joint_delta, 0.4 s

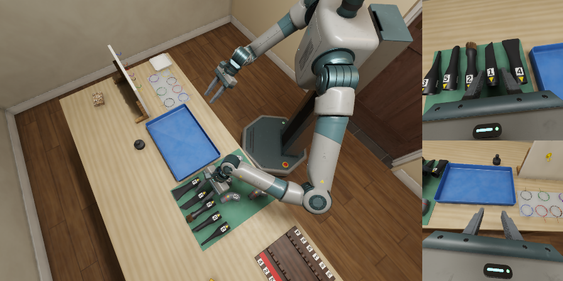R joints 37 4 -55 123 -164 99 36, 542 117 148, 54 40 -74, 56 -83 -4, 51. L joints -6 58 -5 112 23 -75 -115, 527 613 21, 47 40 -79, 65 -76 0, 51. Torso joints 749. Camera 449 768 995, 6 -42 -90, -99 -12 -1

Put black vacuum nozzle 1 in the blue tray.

R559496392400523486613500 L500500500502501498500450
